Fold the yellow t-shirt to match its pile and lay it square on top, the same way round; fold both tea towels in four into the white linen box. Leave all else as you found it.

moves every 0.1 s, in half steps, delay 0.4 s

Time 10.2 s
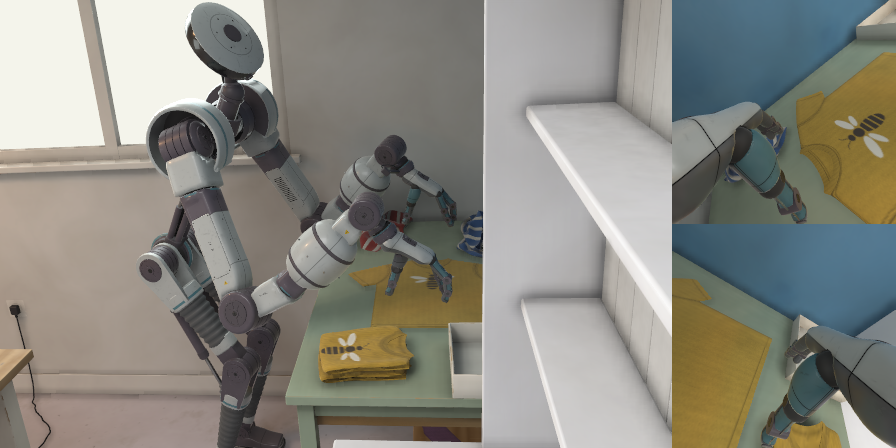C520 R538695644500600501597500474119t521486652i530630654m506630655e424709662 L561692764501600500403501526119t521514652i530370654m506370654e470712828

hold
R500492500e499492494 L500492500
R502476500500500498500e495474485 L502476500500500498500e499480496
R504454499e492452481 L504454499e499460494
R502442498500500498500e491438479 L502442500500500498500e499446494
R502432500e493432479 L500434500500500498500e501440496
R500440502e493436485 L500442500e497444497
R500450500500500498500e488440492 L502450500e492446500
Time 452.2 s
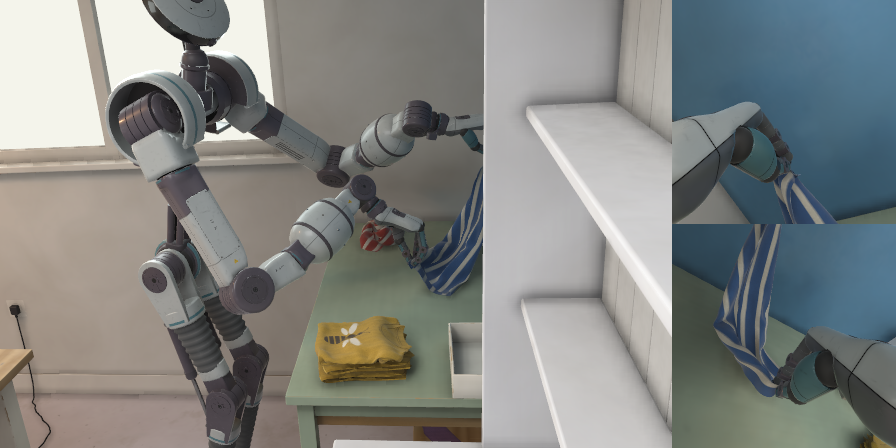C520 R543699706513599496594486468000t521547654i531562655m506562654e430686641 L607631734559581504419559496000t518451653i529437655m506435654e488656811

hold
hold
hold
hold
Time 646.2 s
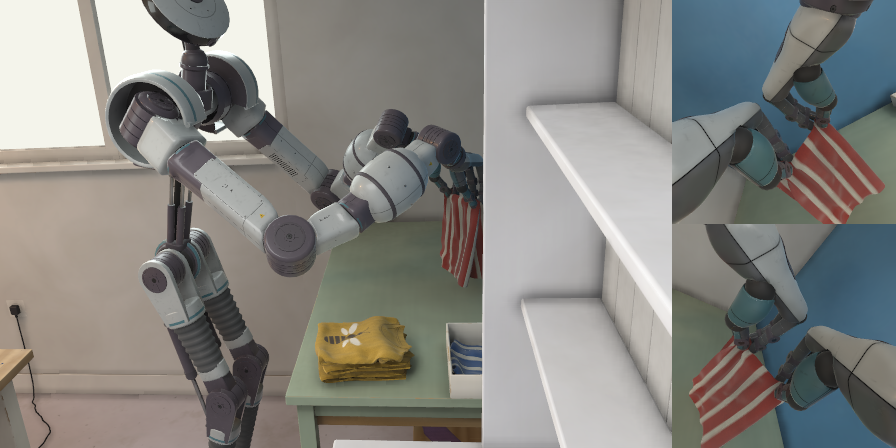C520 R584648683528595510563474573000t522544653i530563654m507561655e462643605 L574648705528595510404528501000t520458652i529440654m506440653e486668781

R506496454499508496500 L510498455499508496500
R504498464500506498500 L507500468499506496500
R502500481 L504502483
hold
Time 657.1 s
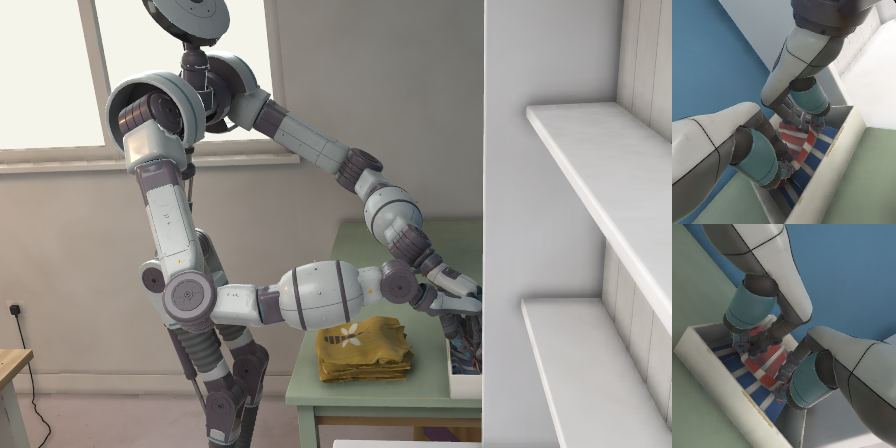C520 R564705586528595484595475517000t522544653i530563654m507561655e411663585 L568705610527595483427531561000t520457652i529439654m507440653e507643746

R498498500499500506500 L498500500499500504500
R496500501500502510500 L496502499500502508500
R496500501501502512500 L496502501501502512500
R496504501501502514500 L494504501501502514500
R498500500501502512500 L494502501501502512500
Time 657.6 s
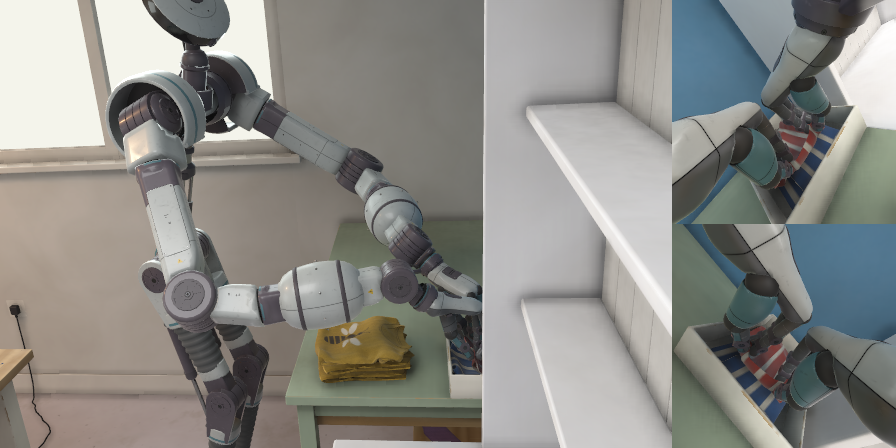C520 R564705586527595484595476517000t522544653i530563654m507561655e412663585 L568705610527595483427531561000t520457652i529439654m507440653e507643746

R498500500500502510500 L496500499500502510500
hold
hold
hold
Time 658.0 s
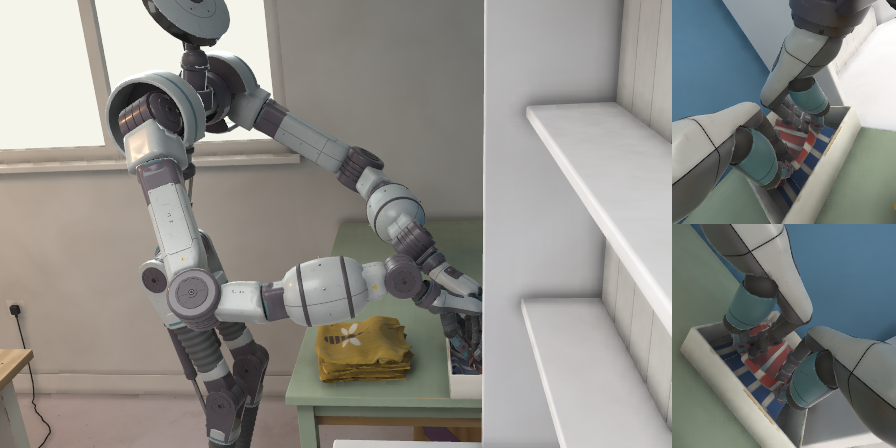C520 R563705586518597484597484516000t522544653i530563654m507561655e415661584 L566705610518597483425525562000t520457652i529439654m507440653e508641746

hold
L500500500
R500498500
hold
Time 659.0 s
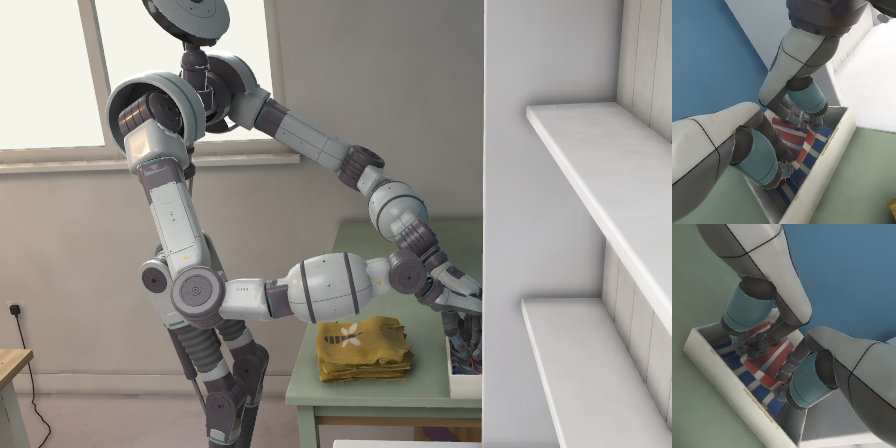C520 R563705586515598484598487515000t522544653i530563654m507561655e416661584 L566705610515597483425522562000t520457652i529439654m507440653e508641746

Rt501490500i503511499m499523502 L500498502t501510501i499481501m500484501
R500498500t500486501i501518501m500518500 Lt501513502i499479500m500484501
Ri500515501m500511499 L500498500m500487500
R500498500t500495501i500508501m500502499 L498498500t500504500i500494499m500493500
R498498500t500499500 Le504492499
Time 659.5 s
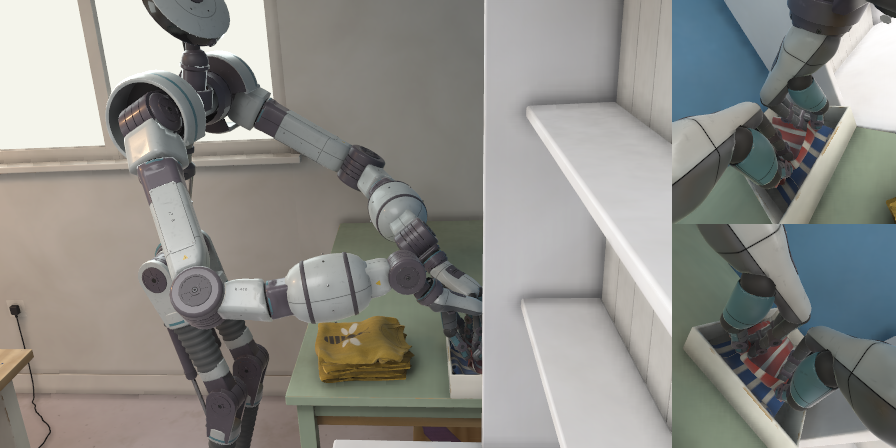C520 R562705586515598484598487515002t522546652i529568653m506569654e416661584 L566705610515598484425522563002t521455652i530434655m506432654e508641746

L500498500
hold
L498502500
R500500502
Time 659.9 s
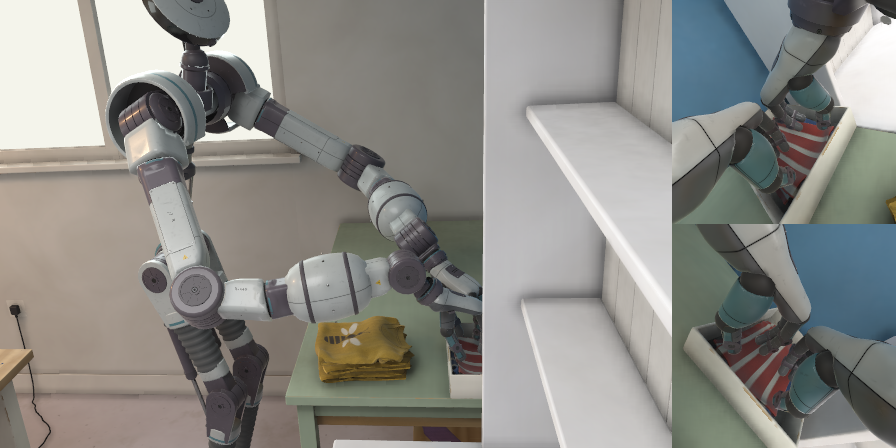C520 R562705586515598484598487515031t521532653i530584655m506584654e416661584 L566705610515598484425522563030t522467653i529416654m506417654e509640746

hold
hold
hold
hold
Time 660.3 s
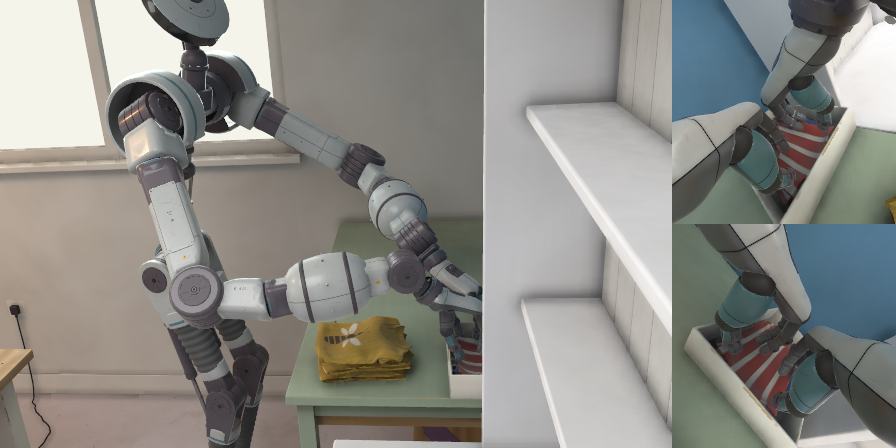C520 R562705586515598484598487515030t522533653i530584655m506583655e416660584 L565705610515598484425522563030t522467653i530417654m506417654e509640746

hold
L500498498
hold
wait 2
R498484498502500498500t500498500i500501500m500502500 L498486502500500498500t500503500i500498500m500497500
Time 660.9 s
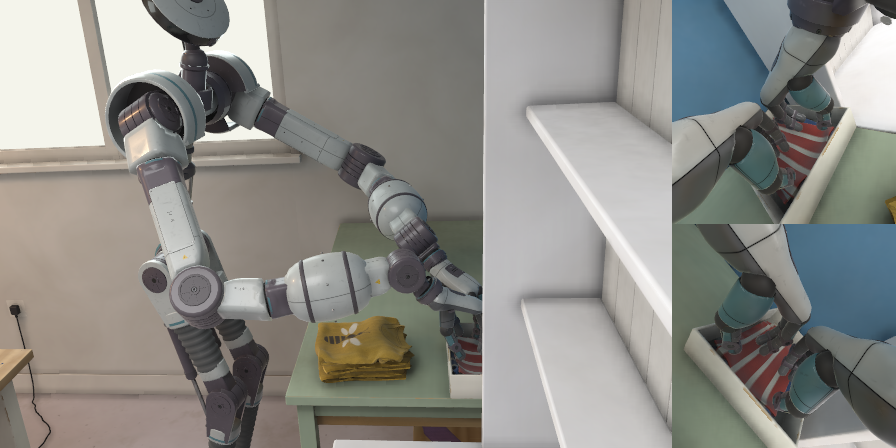C520 R562704586515598484598487515030t522533653i530584655m506583655e416660584 L566704610515598484425522563030t522467653i530417654m506417654e509639746

R496468499t500495500i500504500m500505500 L495470505t500505500i500495500m500495500
R493454497501500496500 L493454506499500496500
R491448498i500503500 L491448506
R487446495500500498500 L492446508501498496500e516480517
R487444495499500496500 L492444508e516478517
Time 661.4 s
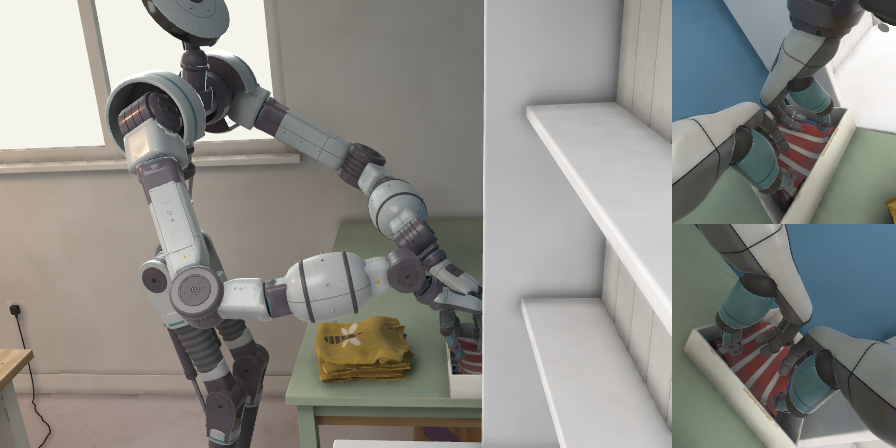C520 R562702586516597484598486515032t521532653i530584655m506584655e415660583 L565702610516597484425523563033t522469653i530416654m506416654e510639748

R487450497 L487450507500500498500e512482516
R488454494500500498500 L489454507500500498500e509484514
R490462494500500498500 L491462506
R491476498 L493474506
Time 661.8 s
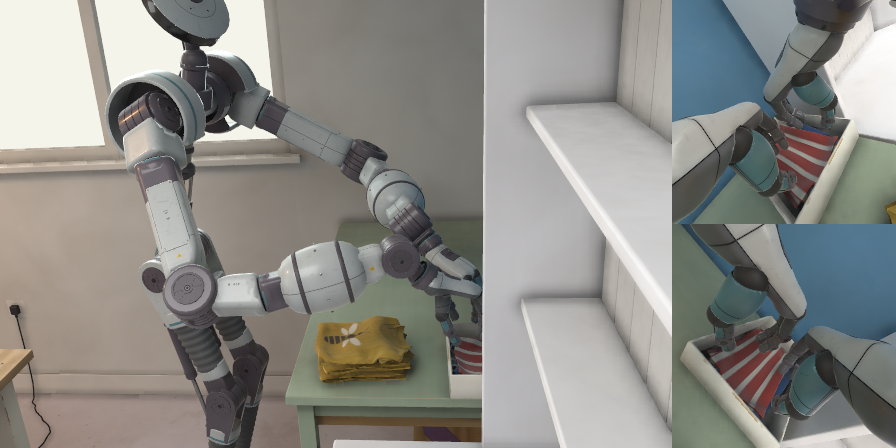C520 R560691586518597484598484515039t521528653i530588655m506588655e412657579 L564691612519597484426525562039t522472653i530412654m506412654e512635751

R495486497 L497484503
hold
R500500500
hold
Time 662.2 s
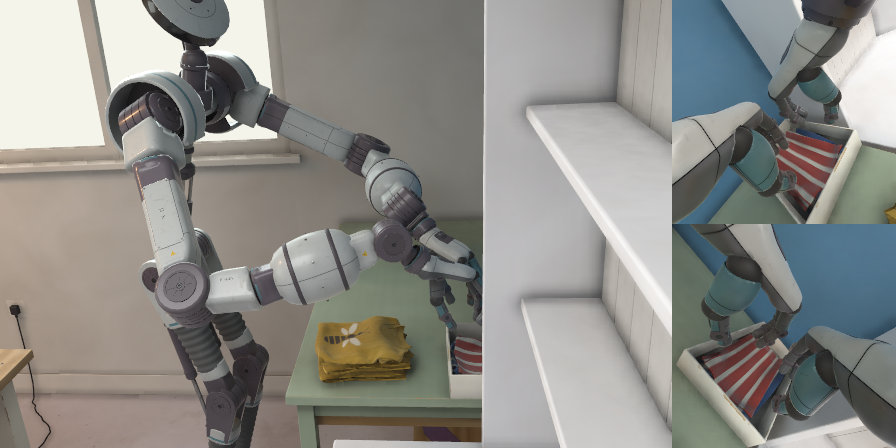C520 R558682585520597484597482515039t521528653i530588655m506588655e410655577 L561683613520597484426526562040t522472653i530412654m506412654e514633754

R500498500t500499500i500501500m500501500 L500498502500500498500t500503500i500498500m500497500
R495490503504498499500t500495500i500505500m500505500 L499488515500498498500t500506500i500495500m500494500
R490480508508498498500t500492500i500508500m500508500 L498478529500496500500t500509500i500491500m500491500
R487470513512498499500t500489500i500510500m500510500 L500468545500496502500t500510500i500490500m500490500
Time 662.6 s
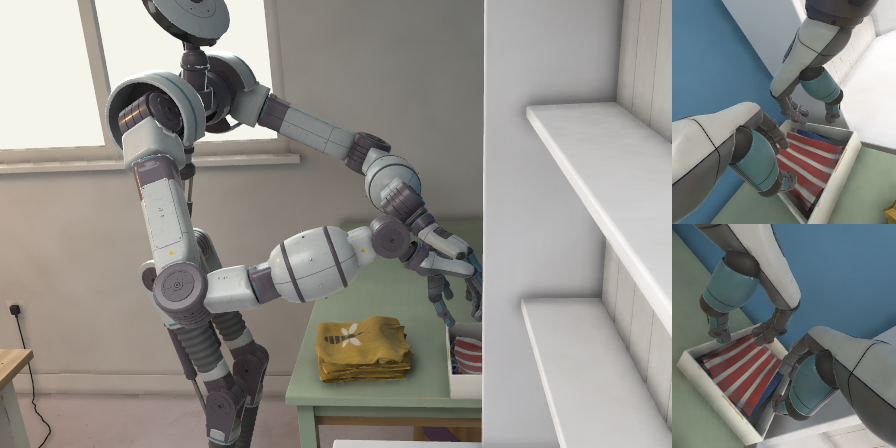C520 R557681584520597484597482515039t521528653i530588655m506588655e410655576 L561681613520597484426526562040t522472653i530412654m506412654e514633754

R484466518515496501500t500489500i500511500m500511500 L500466555500494502500t500511500i500489500m500489500e511482547
R483466522516496500500t500489500i500511500m500511500 L501466559502494502500t500511500i500489500m500489500e511480551
R481466527516496498500t500489500i500511500m500511500 L502466561502492502500t500512500i500489500m500489500e509482551
R479470527514498499500t500489500i500511500m500511500 L504472563502492502500t500512500i500489500m500489500
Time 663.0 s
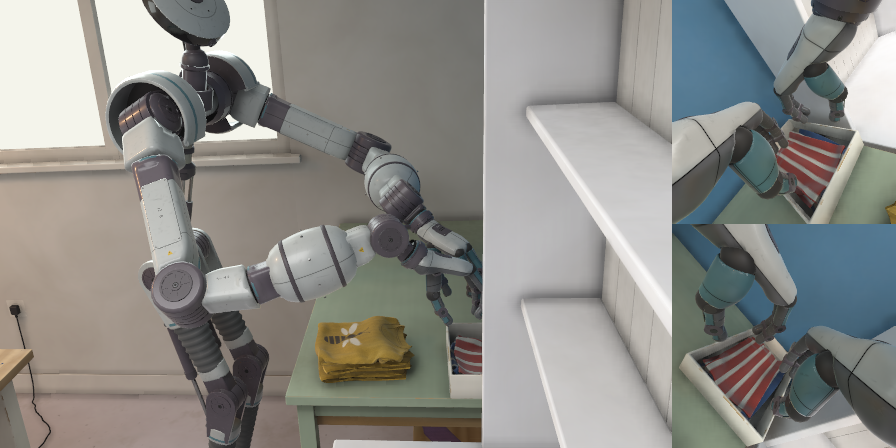C520 R556678586521597488597481516051t521522653i530594655m506594655e409654575 L561678617521596484425526560054t521479653i530405654m505405654e515632759

R480466531512498499500t500488500i500511500m500511500 L506472562500492502500t500511500i500489500m500489500
R480466537508498500500t500488500i500511500m500511500 L508474564500490502500t500511500i500489500m500489500
R480468546504498499500t500489500i500510500m500511500 L509478566500486500500t500511500i500490500m500489500e499490549
R481472551t500490500i500509500m500511500 L509482568500486500500t500511499m500489500e499490549
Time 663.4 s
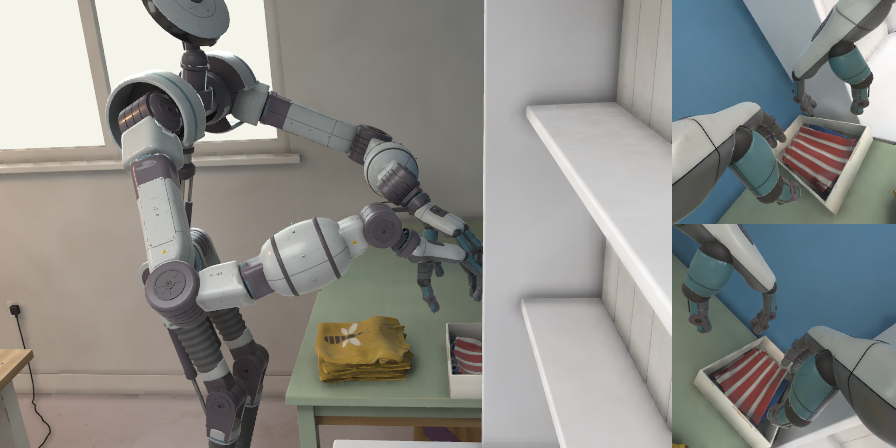C520 R552671591522597499596478516079t521508653i530608655m506608655e406653574 L561671630521597485422526557082t521493653i530391654m505391654e517629770

R481472553500498500500t501491499m500509500 L509482568500486500500t500508499i500496500m500492500e497492550
R481476553502498500500i500505499 L511486567502486500500i500495499e495494548
R483476551502498498500t500497499 L513486567502486498500e495494548
R485480551 L515490566500486498500e492494547
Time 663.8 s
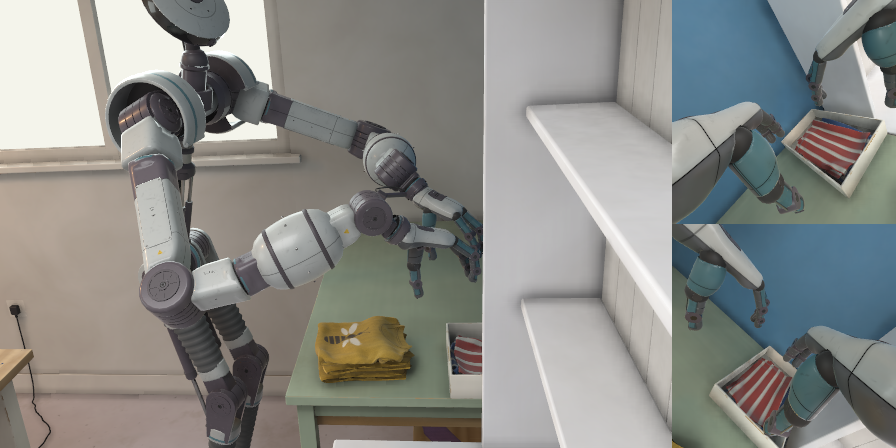C520 R548664600523597504596476516109t521493653i530623655m505623655e404653573 L563666644522597487417526550111t521508653i530376654m505376654e516627781

R486484548500498498500 L515496566500486500500
R489482543502498498500 L519494567500484500500
R489486541502498498500 L521498565500484500500
R490490539502498498500 L520498561502486498500e492494537
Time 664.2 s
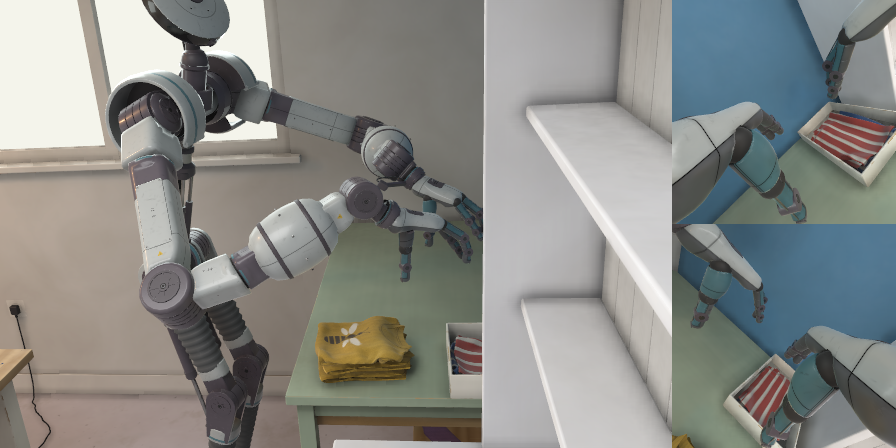C520 R544659611524597504595475517119t522486652i530629654m505630655e405655575 L565662658524596488413527541119t521514652i530371654m505370654e515626792

R493492534 L518496551502488498500e493490532
R496496526500498498500 L516498544502490500500e494494526
R496496519 L513500532500492500500e494496518
R498500511 L506502519500494500500
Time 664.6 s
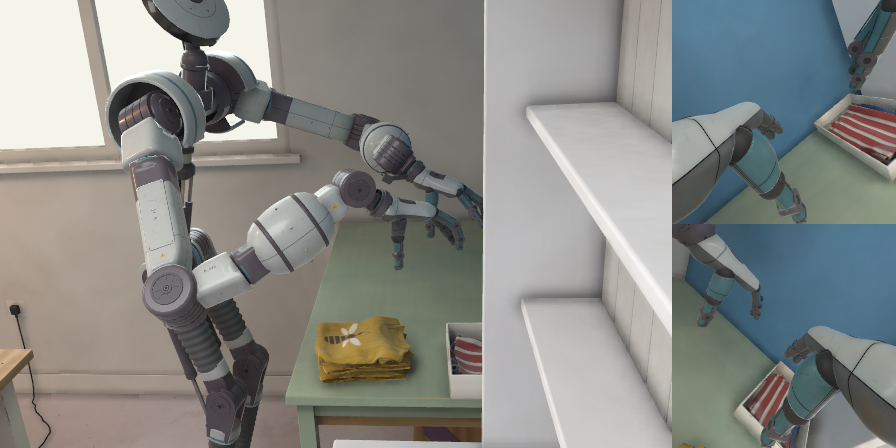C520 R542656620526596505595473518119t521486652i530630654m505630655e405657576 L570662672526596491409527531119t521514652i530371653m505370654e512626801

hold
L500500498
hold
hold
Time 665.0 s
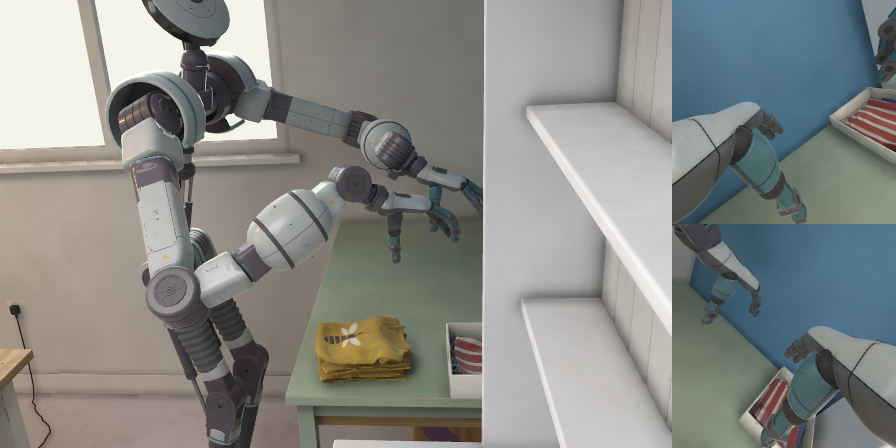C520 R541655626527596505594472519119t521486652i530630654m505630655e406657578 L573661681527596492407528525119t521514652i530371653m505370654e511625806

hold
hold
hold
hold
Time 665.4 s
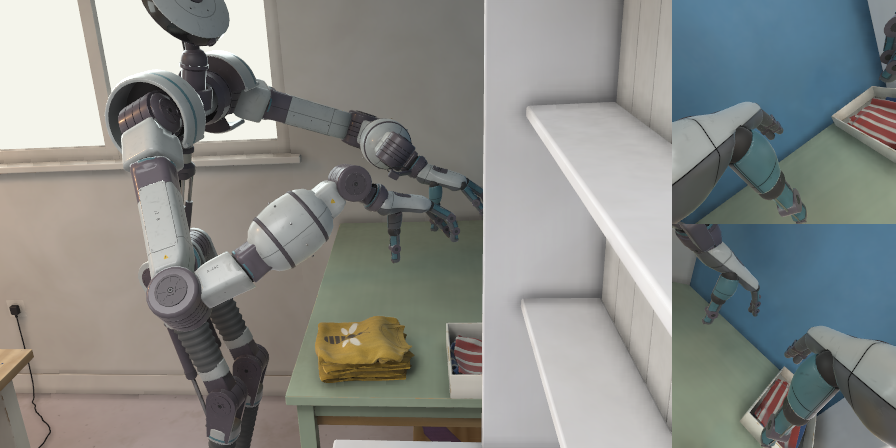C520 R541655626527596505594472519119t521486652i530630654m505630655e406657578 L573661681527596493407528524119t521514652i530371653m505370654e511625805

hold
hold
hold
hold
